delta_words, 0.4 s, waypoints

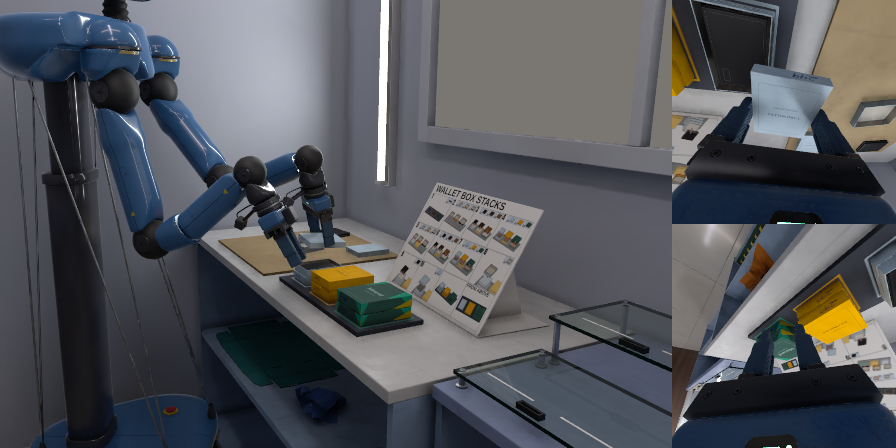R -87 384 1395, 48 88 -8, 17 0 99, 32. L -36 399 1680, 15 97 20, -44 -12 89, 82. Base. Camera 513, 0 21 98, 100 -1 0

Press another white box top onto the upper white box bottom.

L left 2 down 10 near 75 tipleft 1 close 5 B500500500
